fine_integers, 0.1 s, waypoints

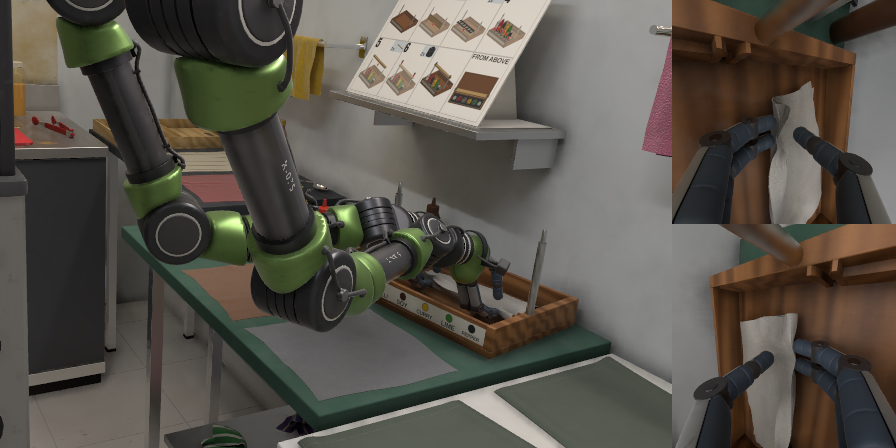R 755 23 44, 62 -2 -78, -76 -26 -60, 21, tips 0 -20 145, 12 18 146, -12 18 146. L 737 179 43, 58 23 -78, 80 1 60, 19, tips 0 19 146, 12 -17 147, -12 -17 146. Base. Camera -190 -854 532, 53 80 -28, 84 -53 10
75548,2341,4362,-21000,16155,-7549,2060,0,-1969,14533,1151,1814,14638,-1152,1787,14634,73704,17904,4325,18392,19969,8587,1869,0,1879,14565,1152,-1689,14660,-1151,-1710,14647,0,0,0

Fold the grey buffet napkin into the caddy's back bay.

75800,2319,4659,-20906,16117,-7555,2897,0,-2412,14534,1152,2261,14644,-1151,2281,14637,73948,17935,4629,18326,20032,8546,2798,0,2294,14559,1151,-2216,14659,-1151,-2238,14646,0,-37,-1
